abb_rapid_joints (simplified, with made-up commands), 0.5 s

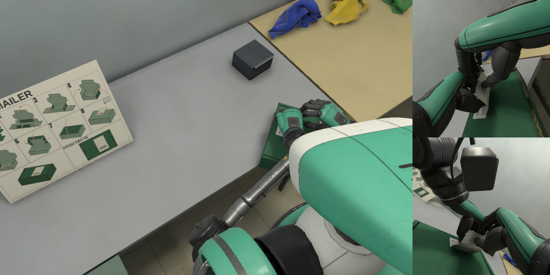R joints -51 44 26 133 -21 14 66, 385 -259 939, 68 36 -64, 57 29 77, 10, tips 14 32 124, 20 54 124, 4 58 124, -13 62 122, -27 64 109. L joints 34 -4 -70 97 -18 -65 51, 409 -242 888, 35 -24 -91, -79 44 -42, 4, tips 15 -38 124, 21 -56 125, 4 -57 125, -12 -58 122, -28 -60 109. Torso joints 268. Base. Camera 14 300 1777, 45 -26 -85, -47 -88 2
T_ROB_R: MoveAbsJ [-50.9,43.8,25.9,133.3,-21.4,14.4,66.3], v10, fine, tool0;
T_ROB_R: g_MoveTo 9.7;
T_ROB_R: Set_thumb [14.4,31.6,124.3];
T_ROB_R: Set_index [20.2,54.4,123.6];
T_ROB_R: Set_middle [4.0,58.2,123.8];
T_ROB_R: Set_ring [-12.9,62.3,121.6];
T_ROB_R: Set_little [-27.4,63.9,109.2];
T_ROB_L: MoveAbsJ [34.0,-4.4,-70.4,96.9,-18.2,-65.3,51.4], v10, fine, tool0;
T_ROB_L: g_MoveTo 3.6;
T_ROB_L: Set_thumb [15.0,-38.1,124.0];
T_ROB_L: Set_index [20.8,-56.4,125.4];
T_ROB_L: Set_middle [3.8,-57.0,124.9];
T_ROB_L: Set_ring [-12.5,-57.7,121.7];
T_ROB_L: Set_little [-27.9,-59.6,109.3];
Set_torso [268.3];
Set_base [0.0,0.0,0.0];

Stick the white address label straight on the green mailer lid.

T_ROB_R: MoveAbsJ [-50.8,44.5,25.6,133.9,-21.7,13.9,66.3], v20, fine, tool0;
T_ROB_R: g_MoveTo 20.5;
T_ROB_R: Set_thumb [14.8,31.1,124.9];
T_ROB_R: Set_index [22.5,69.0,126.4];
T_ROB_R: Set_middle [4.1,64.5,127.1];
T_ROB_L: MoveAbsJ [41.0,-5.7,-76.8,95.8,-15.2,-70.4,56.7], v60, fine, tool0;
T_ROB_L: g_MoveTo 5.4;
T_ROB_L: Set_thumb [15.0,-36.3,125.1];
T_ROB_L: Set_index [20.9,-57.0,124.9];
T_ROB_L: Set_ring [-12.5,-58.0,121.7];
Set_base [0.1,-0.1,0.0];
